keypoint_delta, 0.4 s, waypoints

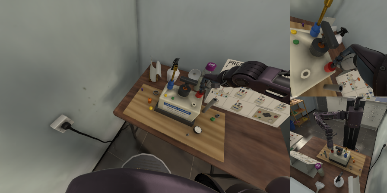R 291 381 333, 0 100 1, -14 -1 99, 0, tips 13 39 103, 20 43 106, 5 39 104, -9 35 50, -18 34 45. Base. Camera 602, 0 80 60, 100 0 0

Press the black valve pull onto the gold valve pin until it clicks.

R502512501500499497500500497t500506497i498492497m500497499r500501498l500501498 B500500500
